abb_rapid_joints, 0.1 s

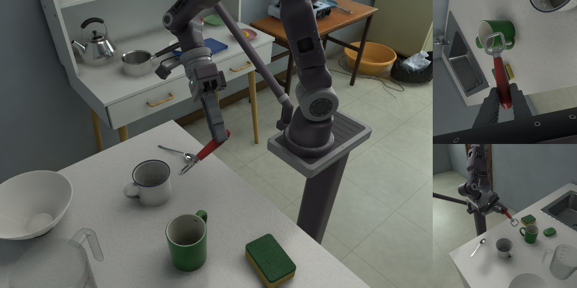R joints 36 17 -8 115 43 80 -45, 359 -50 188, 21 70 -68, -26 -63 -73, 22. Camera 722 407 669, -46 -60 -65, -78 62 -1
MoveAbsJ [36.2,16.6,-8.4,115.1,43.5,79.9,-44.5], vmax, fine, tool0;
g_MoveTo 21.6;

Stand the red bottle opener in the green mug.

MoveAbsJ [36.1,16.3,-9.7,114.3,46.4,82.3,-35.0], vmax, fine, tool0;
g_MoveTo 0.4;
